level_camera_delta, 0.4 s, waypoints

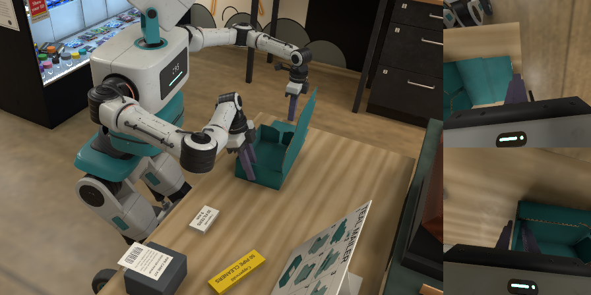R 136 906 1079, 34 93 -16, 42 0 91, 26. L 309 911 1438, -1 100 0, 41 1 91, 0. Base. Camera 939, 2 60 80, 100 -4 0

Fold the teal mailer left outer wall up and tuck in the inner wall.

R500501500 L500509500500500499501 B500500500
